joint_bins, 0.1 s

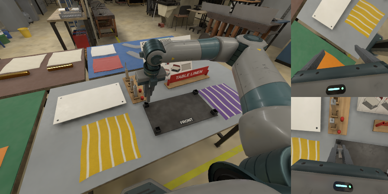R joints 95 43 -90 125 -97 89 82, 543 -175 127, 22 0 -98, 0 -100 0, 20. L joints 81 91 -51 128 -69 93 -4, 407 433 256, 24 -24 -94, -70 -71 0, 128. Torso joints 646. Base. Camera 130 -24 553, 66 -22 -72, -31 -95 0

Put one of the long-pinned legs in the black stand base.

128 128 128 128 128 128 128 0 128 128 128 128 128 128 128 255 128 128 128 128
